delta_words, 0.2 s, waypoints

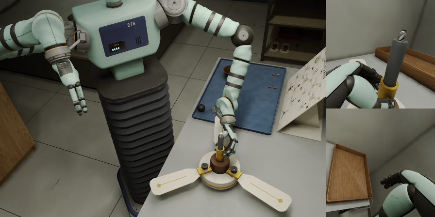R -280 527 638, 0 100 0, 38 0 -93, 81, tips 13 -10 103, 18 89 104, 3 90 105. L 141 983 796, -60 57 -56, -68 1 73, 25, tips 13 -19 104, 18 -57 105, 4 -56 105. Base. Camera 1938, -6 67 74, 100 10 0

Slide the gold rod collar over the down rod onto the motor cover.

R right 0 L right 0 tipaway 0 close 15t501489498i500507498m500504499 B500500500
